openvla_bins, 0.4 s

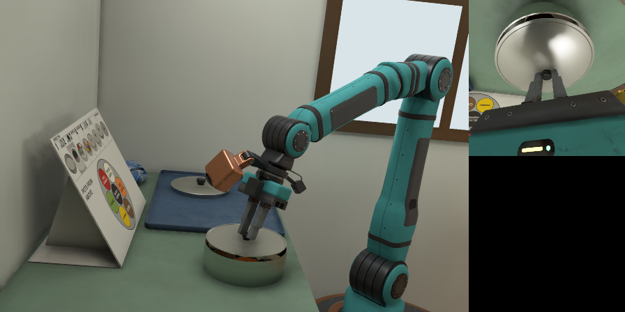R 29 164 1135, -38 93 -3, 64 24 -73, 20. Camera 511, 10 -97 -24

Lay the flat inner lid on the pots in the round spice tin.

127 135 130 128 128 128 27
